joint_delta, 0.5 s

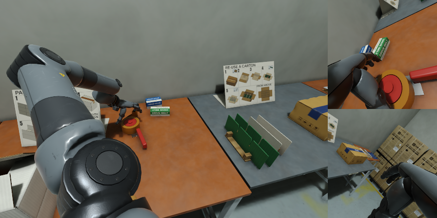R joints 35 80 -31 135 32 -67 68, 583 -219 1154, 41 -3 -91, 91 2 41, 88, tips 17 -6 124, 28 99 125, 6 99 125, -17 100 121. L joints 68 118 -116 81 165 -26 -60, 315 726 909, -1 -1 -100, -97 -22 1, 96, tips 16 31 110, 31 -124 111, 6 -126 112, -20 -125 109. Torso joints 686. Base. Head 55 36. Camera 101 72 1456, 46 66 -59, 82 -57 0

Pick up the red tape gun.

R503501504499507498497501t500500500i500500500m500500500r500500500 L530510483509466500525500t500500500i500500500m500500500r500500501 T482 B500500500
